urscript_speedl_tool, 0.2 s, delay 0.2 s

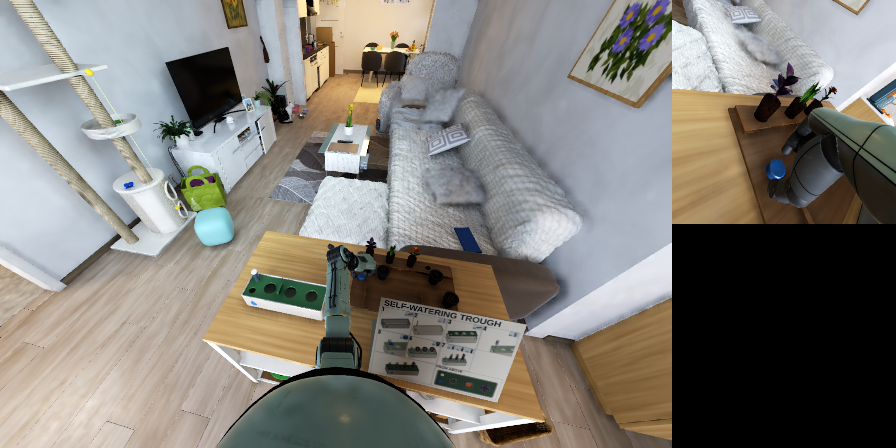R 120 883 572, 4 100 1, 90 -4 43, 28, tips 20 23 148, 20 89 150, 8 52 89, -14 49 80. Base. Camera 930, 0 70 71, 100 0 0

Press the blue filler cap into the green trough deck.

speedl(in_tool([-0.002, -0.002, 0.005, 0.00, 0.00, 0.00]), a=5)
rq_move(193)
set_thumb([0.000, 0.000, 0.000])
set_index([0.000, 0.000, 0.000])
set_middle([0.000, 0.000, 0.000])
set_ring([0.000, 0.000, 0.000])
set_base([0.000, 0.000, 0.00])
